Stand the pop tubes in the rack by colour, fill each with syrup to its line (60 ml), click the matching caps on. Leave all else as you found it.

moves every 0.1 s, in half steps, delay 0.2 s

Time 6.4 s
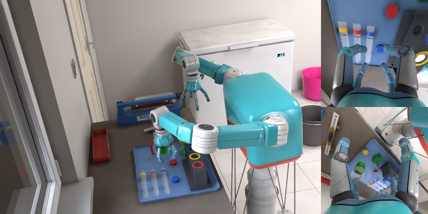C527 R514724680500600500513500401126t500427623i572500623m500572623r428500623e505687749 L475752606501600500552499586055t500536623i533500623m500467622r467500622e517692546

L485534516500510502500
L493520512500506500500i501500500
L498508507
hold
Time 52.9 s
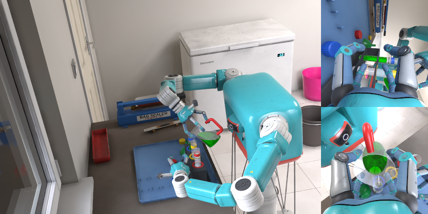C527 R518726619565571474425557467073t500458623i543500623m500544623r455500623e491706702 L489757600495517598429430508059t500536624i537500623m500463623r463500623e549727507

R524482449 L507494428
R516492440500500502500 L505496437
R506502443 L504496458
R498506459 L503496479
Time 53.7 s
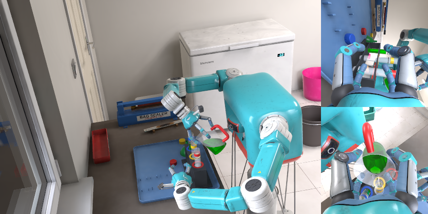C527 R521726602564573475424556468073t500458623i543500623m500544623r455500623e494703686 L490757584495517598429430508059t500536624i537500623m500463623r463500623e556725502

hold
hold
R502496501500500500500
hold
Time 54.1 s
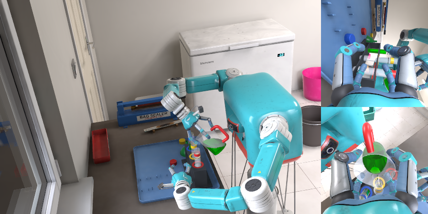C527 R521726602564573475424556468073t500458623i543500623m500544623r455500623e494703686 L490757584495517598429430508059t500536624i537500623m500463623r463500623e556725502

hold
hold
hold
hold
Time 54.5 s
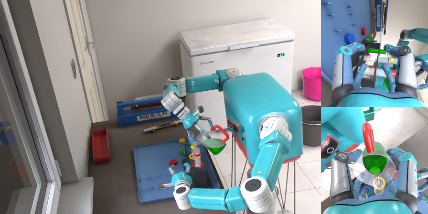C527 R521726603564573475424556468073t500458623i543500623m500544623r455500623e494703686 L490757584495517598429430508059t500536624i537500623m500463623r463500623e556725502

hold
hold
hold
hold
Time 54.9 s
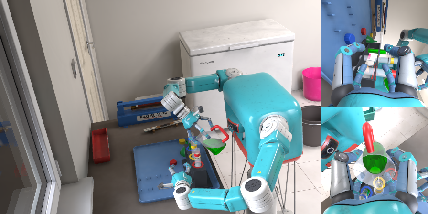C527 R521726603564573475424556468073t500458623i543500623m500544623r455500623e494703686 L490757584495517598429430508059t500536624i537500623m500463623r463500623e556725502

hold
hold
hold
hold
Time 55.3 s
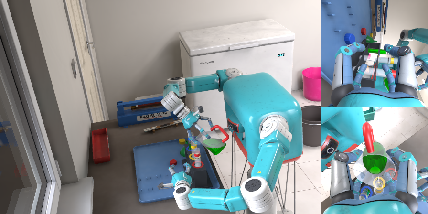C527 R521726603564573475424556468073t500458623i543500623m500544623r455500623e494703686 L490757584495517598429430508059t500536624i537500623m500463623r463500623e556725502

hold
hold
hold
hold
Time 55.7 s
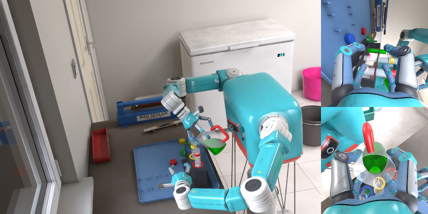C527 R521726603564573475424556468073t500458623i543500623m500544623r455500623e494703686 L490757584495517598429430508059t500536624i537500623m500463623r463500623e556725502

hold
hold
hold
hold
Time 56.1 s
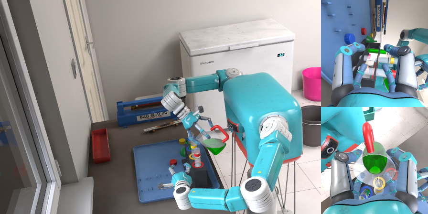C527 R521726603564573475424556468073t500458623i543500623m500544623r455500623e494703686 L490757584495517598429430508059t500536624i537500623m500463623r463500623e556725502

hold
hold
hold
hold
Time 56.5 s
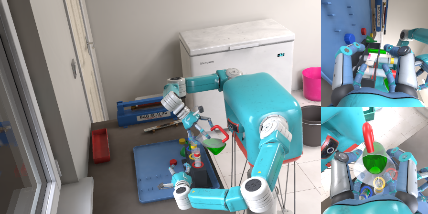C527 R521726603564573475424556468073t500458623i543500623m500544623r455500623e494703686 L490757584495517598429430508059t500536624i537500623m500463623r463500623e556725502

hold
hold
hold
hold
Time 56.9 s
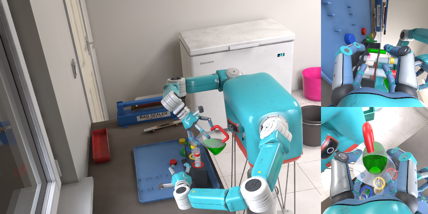C527 R521726603564573475424556468073t500458623i543500623m500544623r455500623e494703686 L490757584495517598429430508059t500536624i537500623m500463623r463500623e556725502

hold
hold
hold
hold
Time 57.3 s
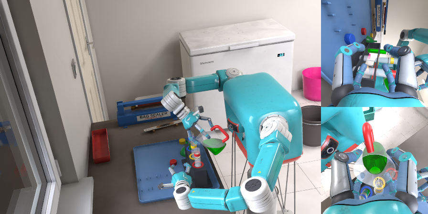C527 R521726603564573475424556468073t500458623i543500623m500544623r455500623e494703686 L490757584495517598429430508059t500536624i537500623m500463623r463500623e556725502

hold
hold
hold
hold
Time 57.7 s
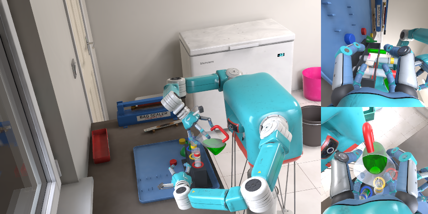C527 R521726603564573475424556468073t500458623i543500623m500544623r455500623e494703686 L490757584495517598429430508059t500536624i537500623m500463623r463500623e556725502

hold
hold
hold
hold
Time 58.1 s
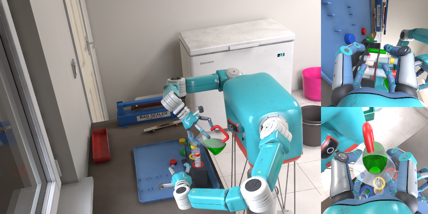C527 R521726603564573475424556468073t500458623i543500623m500544623r455500623e494703686 L490757584495517598429430508059t500536624i537500623m500463623r463500623e556725502

hold
hold
hold
hold
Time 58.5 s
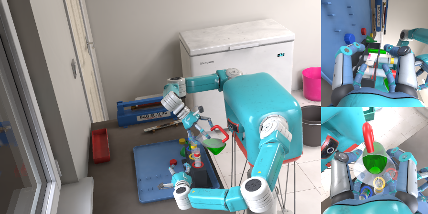C527 R521726603564573475424556468073t500458623i543500623m500544623r455500623e494703686 L490757584495517598429430508059t500536624i537500623m500463623r463500623e556725502

hold
hold
hold
hold
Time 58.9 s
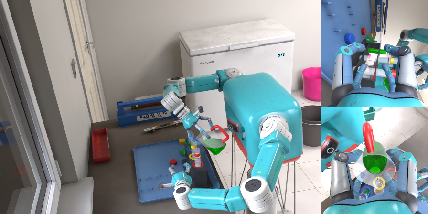C527 R521726603564573475424556468073t500458623i543500623m500544623r455500623e494703686 L490757584495517598429430508059t500536624i537500623m500463623r463500623e556725502

hold
hold
hold
hold
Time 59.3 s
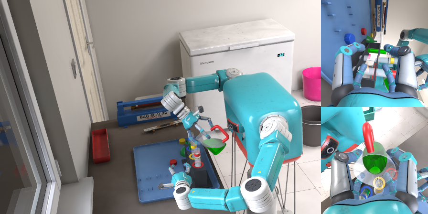C527 R521726603564573475424556468073t500458623i543500623m500544623r455500623e494703686 L490757584495517598429430508059t500536624i537500623m500463623r463500623e556725502

hold
hold
hold
R495500503496500493500
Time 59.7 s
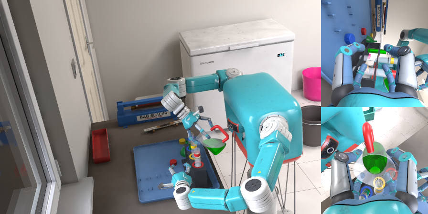C527 R521726603564573475424556468073t500458623i543500623m500544623r455500623e494703686 L490757584495517598429430508059t500536624i537500623m500463623r463500623e556725502

R487502505494500485500
R487500505494500483500
R495494503494500483500
R499492502494500485500
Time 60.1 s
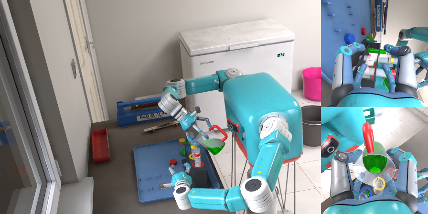C527 R519726603570566473428561466073t500458623i543500623m500544623r455500623e494707687 L490757584495517598429430508059t500536624i537500623m500463623r463500623e556725502

R499494502495500487500
R498494500495500489500
R498494500496500491500e500504506
R499494502496500493500
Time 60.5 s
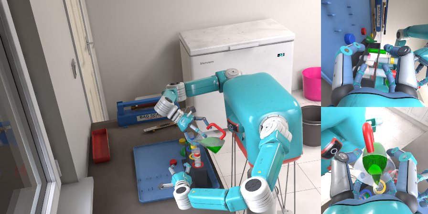C527 R519726603576558470435566463073t500458623i543500623m500544623r455500623e493711688 L490757584495517598429430508059t500536624i537500623m500463623r463500623e556725502

R499494502496500493500
R500496502499500494500
R502494501499500496500
R502494501
